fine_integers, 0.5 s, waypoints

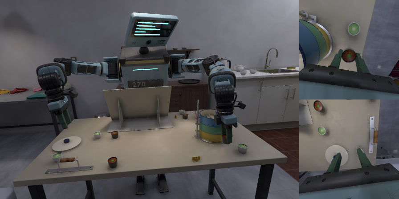R 561 -398 985, -2 14 -99, 99 14 0, 50. L 650 339 900, 2 14 -99, 100 -7 1, 39. Base. Camera 1263 -31 1287, -96 4 -29, 6 100 -5
56128,-39829,98535,-19904,-22867,-1340,4951,64961,33938,90007,-22292,-20831,-1697,3947,0,0,0

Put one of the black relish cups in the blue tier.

56100,-39829,98535,-19907,-22868,-1339,4951,58520,35548,101404,-26748,-15133,-1931,3561,-24,-5,0
